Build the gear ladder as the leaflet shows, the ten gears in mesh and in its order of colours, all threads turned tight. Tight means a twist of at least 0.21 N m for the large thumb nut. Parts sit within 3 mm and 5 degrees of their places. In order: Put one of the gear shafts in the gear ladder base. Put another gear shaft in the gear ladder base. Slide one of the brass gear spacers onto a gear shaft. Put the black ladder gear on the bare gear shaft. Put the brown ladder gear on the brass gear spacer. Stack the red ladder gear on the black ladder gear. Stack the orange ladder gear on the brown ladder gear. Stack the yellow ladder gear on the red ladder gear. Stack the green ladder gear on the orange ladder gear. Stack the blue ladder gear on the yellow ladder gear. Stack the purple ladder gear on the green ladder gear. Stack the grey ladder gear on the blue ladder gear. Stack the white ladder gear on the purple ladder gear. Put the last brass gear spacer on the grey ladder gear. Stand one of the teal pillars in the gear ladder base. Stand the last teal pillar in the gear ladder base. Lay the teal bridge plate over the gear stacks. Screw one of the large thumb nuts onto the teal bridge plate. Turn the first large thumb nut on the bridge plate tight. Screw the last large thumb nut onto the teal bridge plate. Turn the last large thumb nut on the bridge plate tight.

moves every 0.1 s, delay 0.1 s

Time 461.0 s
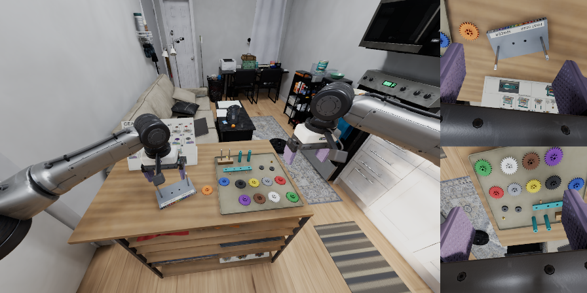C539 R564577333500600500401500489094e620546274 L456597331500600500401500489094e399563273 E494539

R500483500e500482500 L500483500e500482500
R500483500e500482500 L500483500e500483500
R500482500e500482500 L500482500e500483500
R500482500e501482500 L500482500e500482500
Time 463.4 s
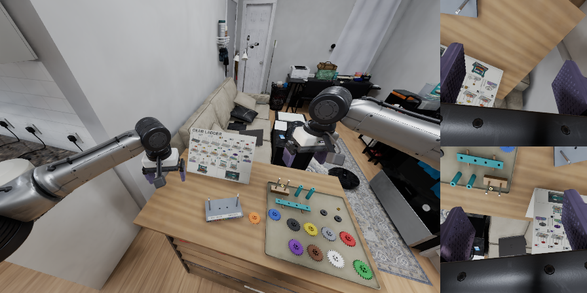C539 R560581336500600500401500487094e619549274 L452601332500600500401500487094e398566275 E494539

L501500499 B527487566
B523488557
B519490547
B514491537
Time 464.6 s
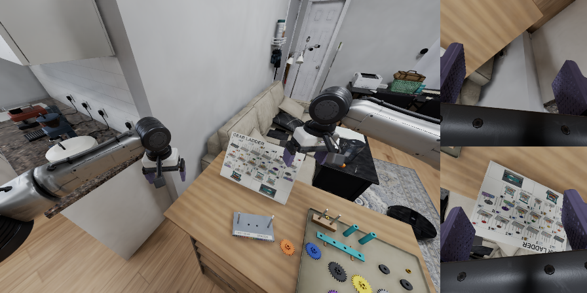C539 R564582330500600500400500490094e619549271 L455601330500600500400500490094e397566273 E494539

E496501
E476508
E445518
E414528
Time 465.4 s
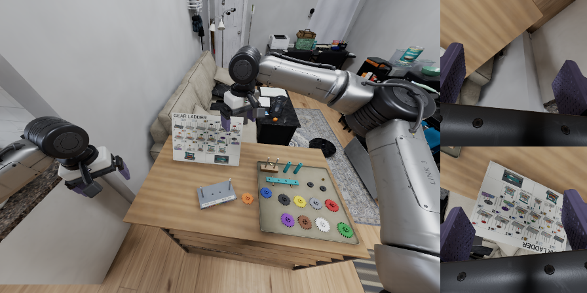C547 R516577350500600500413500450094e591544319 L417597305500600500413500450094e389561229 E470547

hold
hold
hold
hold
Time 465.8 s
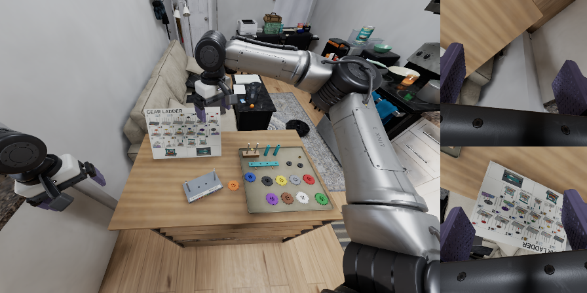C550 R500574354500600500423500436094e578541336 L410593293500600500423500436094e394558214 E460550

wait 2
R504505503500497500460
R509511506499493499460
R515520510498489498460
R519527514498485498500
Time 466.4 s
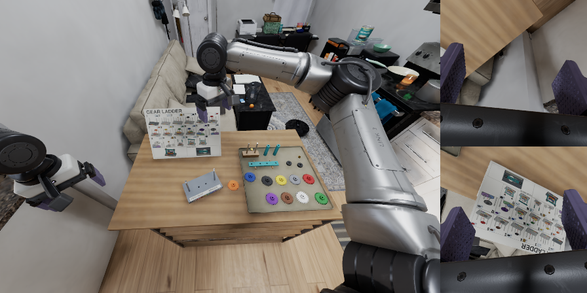C550 R501575355500600500425500434094e579542337 L410593293500600500423500436094e394558214 E460550

R521530516498483498460
R521530516498483498460
R520529517499483498500
R520530516499483497500e510511500
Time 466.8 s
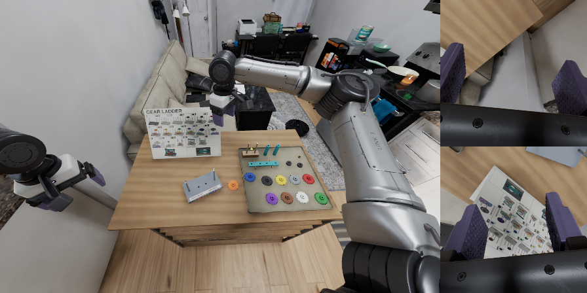C550 R510588362504600497445500417058e585550337 L410593293500600500423500436094e394558214 E460550

R520530516499483497500e509510500
R520529516499483497500e508510500
R520530515499483497500
R519530515500483497500
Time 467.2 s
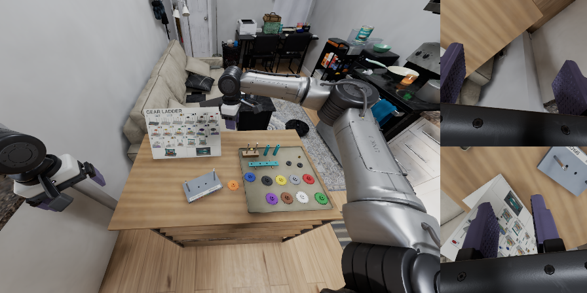C550 R518600368508600497465500406036e589555337 L410593293500600500423500436094e394558214 E460550

R519531515500482497500
R518530515500482497500
R518530514500483497500
R519530514500483497500
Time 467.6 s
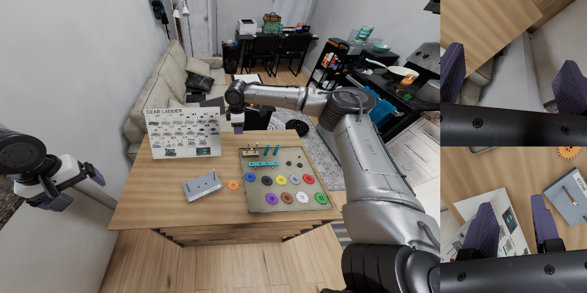C550 R527615376514599499494500400036e592560337 L410593293500600500423500436094e394558214 E460550

R518530514500483497500
R518530513501483497500
R518530513501483497500e504508499
R518530513501483497500e504508499
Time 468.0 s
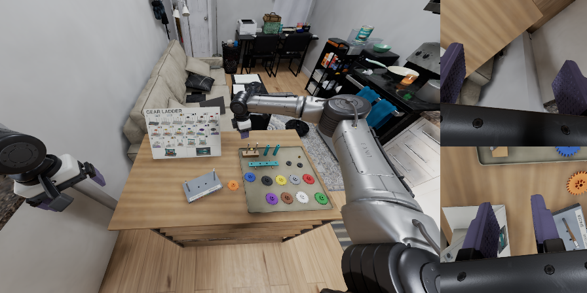C550 R535628382519598503520500402036e594565337 L410593293500600500423500436094e394558214 E460550

R518530513502482498500e505508500
R518530512502483498500
R516527510501484497500
R514524509501486498500
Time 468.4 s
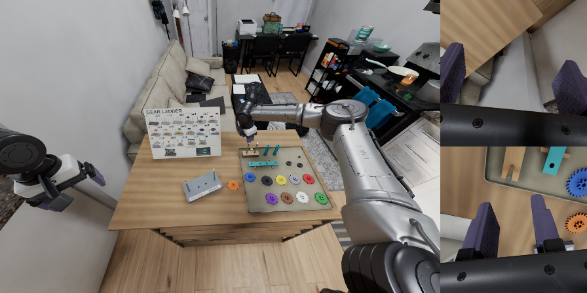C550 R543641387520597510545500411036e596569337 L410593293500600500423500436094e394558214 E460550

R510517507501490499500
R507510504501494499500
R503504502
hold
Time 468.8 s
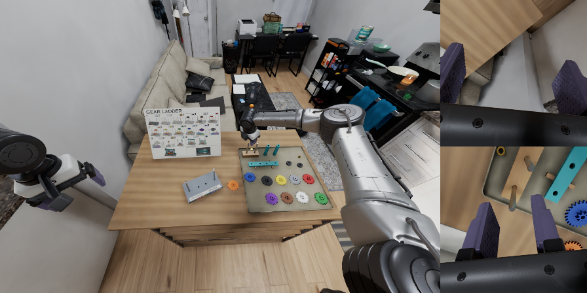C550 R548649390521597514558500419036e597572336 L410593293500600500423500436094e394558214 E460550

hold
R499507501500500500487
R498515502
R498520501
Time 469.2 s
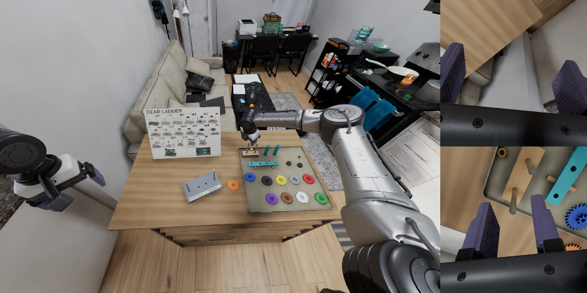C550 R548650390521597515559500419036e596573336 L410593293500600500423500436094e394558214 E460550

R498520501
R500516501
R500511501
hold
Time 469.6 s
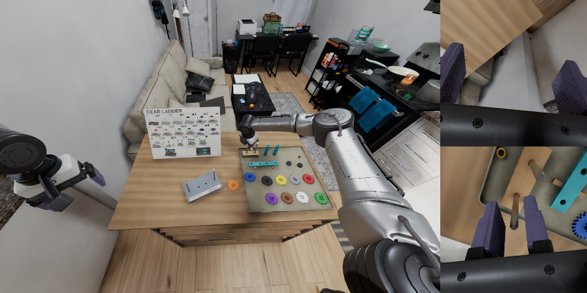C550 R548659391521597515559500419023e593577337 L410593293500600500423500436094e394558214 E460550

hold
R500500500501500500477
hold
hold
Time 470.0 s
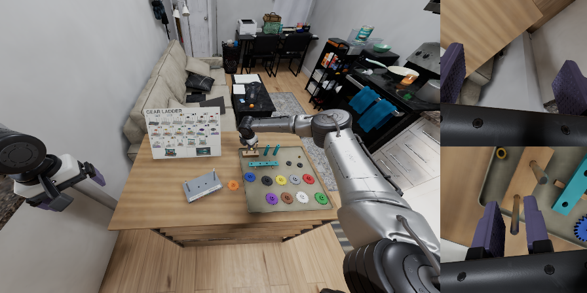C550 R547660391521596516559500419023e593577337 L410593293500600500423500436094e394558214 E460550

hold
hold
hold
hold
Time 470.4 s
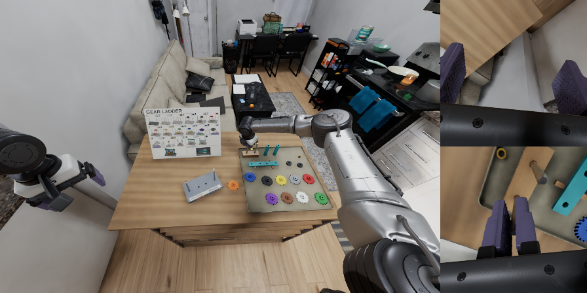C550 R547660391521596516559500419007e593577337 L410593293500600500423500436094e394558214 E460550

hold
R500498500
R500491500
R500481500
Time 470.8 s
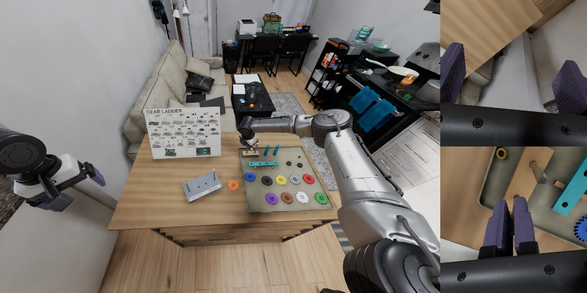C550 R547660391521596516559500419007e593577337 L410593293500600500423500436094e394558214 E460550

R498470498500499500500e508485499
R494464495499497500500e509482498
R484464487499492500500e506484499
R473467478500487500500e503486501
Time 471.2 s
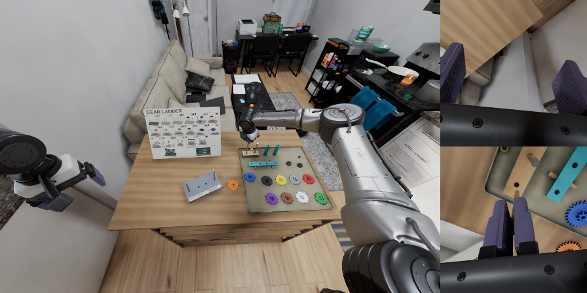C550 R546646389520597516562500422007e596572336 L410593293500600500423500436094e394558214 E460550

R466470473500484500500e497488501
R464472471500483500500e493488502
R463473470500482500500
R463473470499482500500
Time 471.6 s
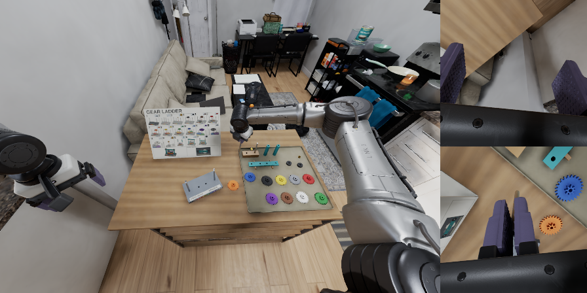C550 R531633377516596521579501439007e596566337 L410593293500600500423500436094e394558214 E460550

R463473470499482500500
R463474470500482500500
R463474470500482500500e481485503
R463476470499482500500e478485503
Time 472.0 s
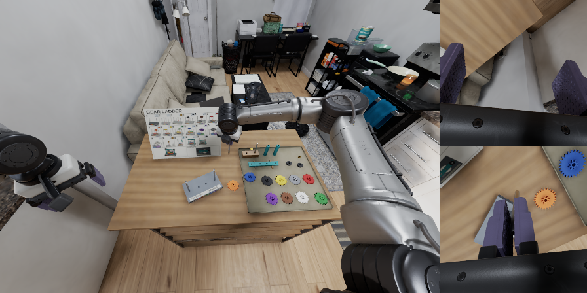C550 R514622364510596525593500463007e590561338 L410593293500600500423500436094e394558214 E460550

R464484471500482500500e476489503
R467495473500482500500
R469509475500482500500
R472522477499482500500
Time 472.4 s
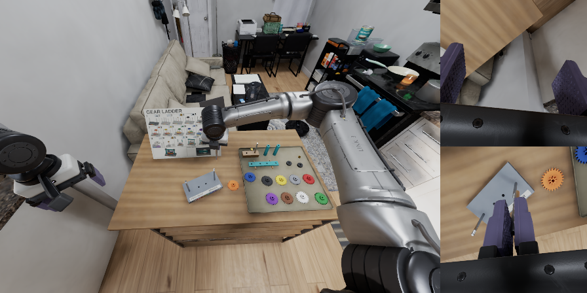C550 R499616352503596526600500490007e580557339 L410593293500600500423500436094e394558214 E460550

R475534479499482500500
R476542480500482501500
R477546481500482501500e475520501
R478546482500482500500
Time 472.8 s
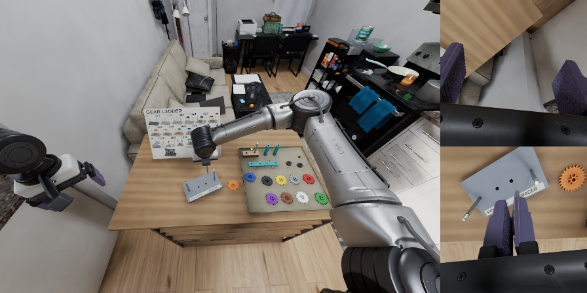C550 R488632343495597526598500517007e569563341 L410593293500600500423500436094e394558214 E460550

R479542483500483500500
R481538484500485500500
R487527489500489500500
R492516494500494501500
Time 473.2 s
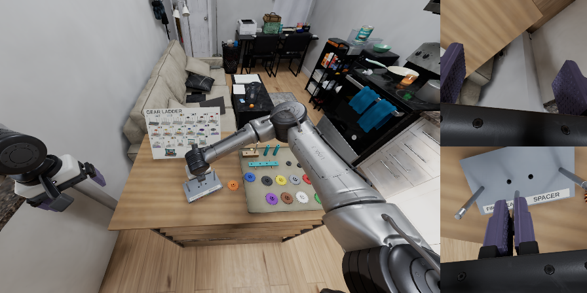C550 R479650336490597524591499540007e558573340 L410594293500600500423500436094e394558214 E460550

R496507497500497501500
R499502499
hold
hold
hold
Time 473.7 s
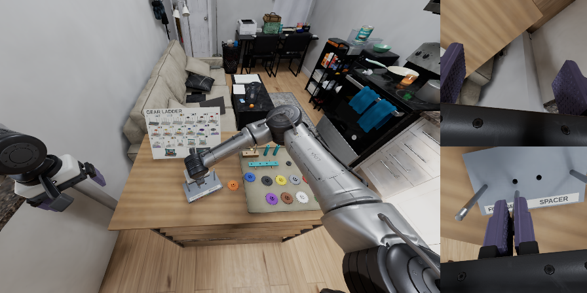C550 R478653335488597523590500544007e556575340 L410594293500600500423500436094e394558214 E460550

R499500501
R499502502501500500500
R498503503
R498503503
R497502503
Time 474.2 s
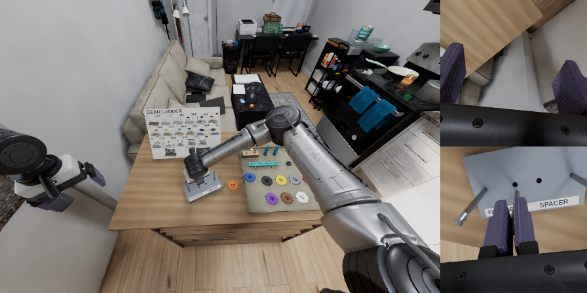C550 R477654336488596524590500544007e556576340 L410594293500600500423500436094e394558214 E460550

R497502503501500500500
R498503503
R498504503
R499504503
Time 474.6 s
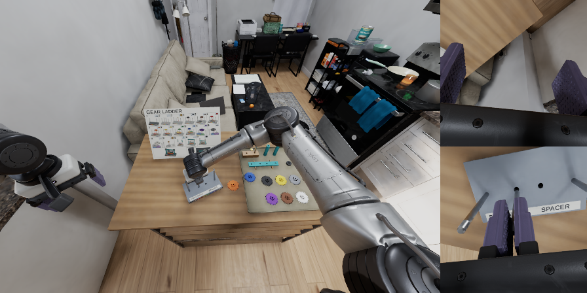C550 R476655337488596525590499544007e554576340 L410594293500600500423500436094e394558214 E460550

R499504502
R500504501
R500505500
R500505500
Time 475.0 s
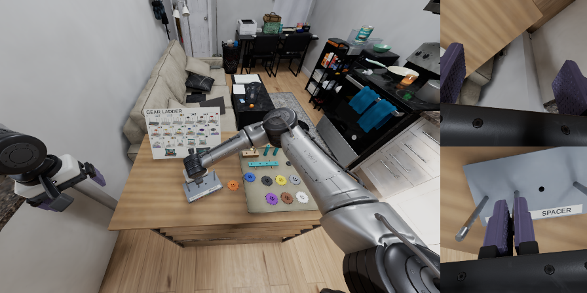C550 R476657338488596525590499544007e554578339 L410593293500600500423500436094e394558214 E460550

R500505500
R500505500
R500504500
R500502500
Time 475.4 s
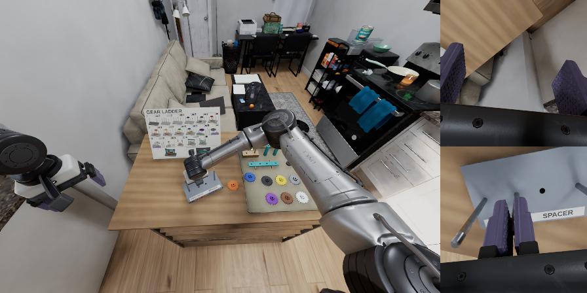C550 R476660338488596525590499544007e553579339 L410594293500600500423500436094e394558214 E460550

hold
hold
R500500500500500500517
hold
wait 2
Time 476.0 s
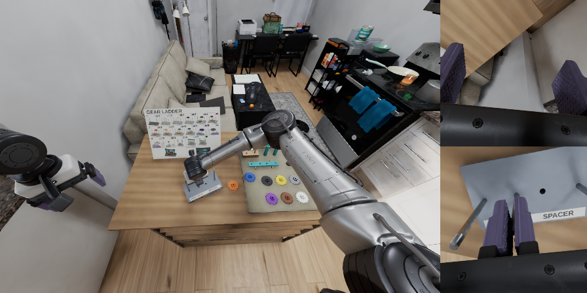C550 R476660338488596525590499544011e553579339 L410594293500600500423500436094e394558214 E460550

hold
hold
R500495500
R500486500
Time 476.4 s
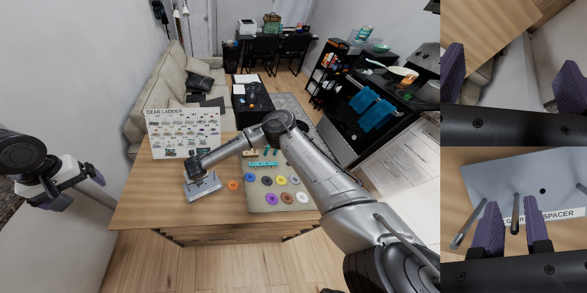C550 R476660338488596525590499544024e553579339 L410594293500600500423500436094e394558214 E460550

R500479500e503485502
R501476500
R507478505500500500512
R517484512
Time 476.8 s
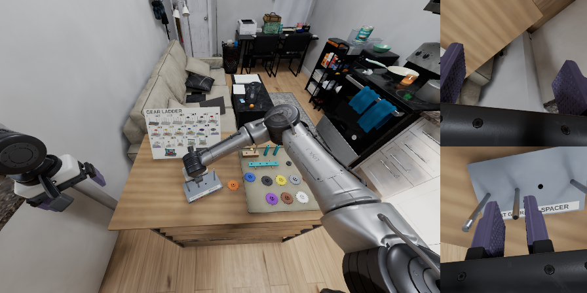C550 R476653337488596525590500544024e555574340 L410593293500600500423500436094e394558214 E460550

R529491519
R538496525
R543499528
R544499529e544495498
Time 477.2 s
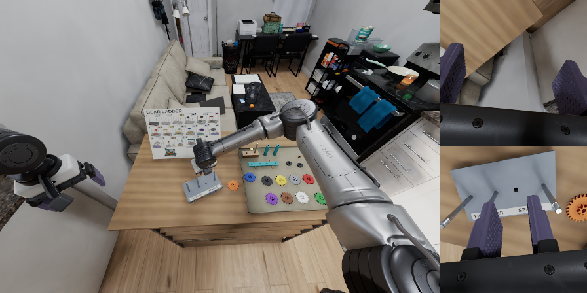C550 R487647345488596525590500544034e568571341 L410593293500600500423500436094e394558214 E460550

R544499529e542495496
R543499529500501500500e541497494
R543499528e537498493
R543499529
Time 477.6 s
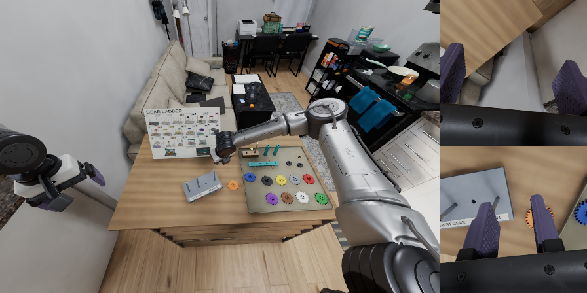C550 R507646358488596525590500544036e587569339 L410593293500600500423500436094e394558214 E460550

R544499530
R543499529499500500500
R543499528
R543499528
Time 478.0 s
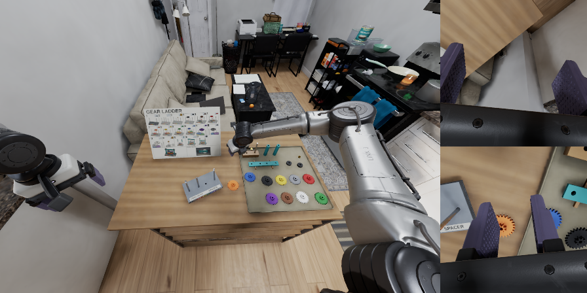C550 R526646370488596524590500544036e602569334 L410593293500600500423500436094e394558214 E460550

R543500529e523498490
R543502529
R540504527
R537507524500500499500
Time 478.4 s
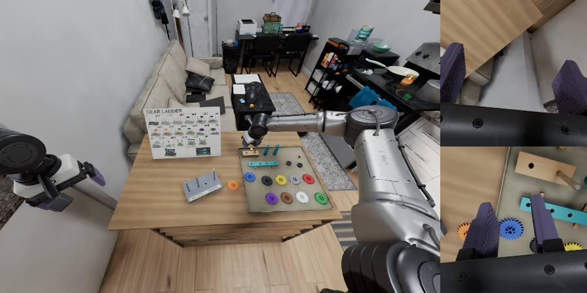C550 R545646383488596524590501544036e613569330 L410593293500600500423500436094e394558214 E460550

R530509520
R518509513
R509507506
hold
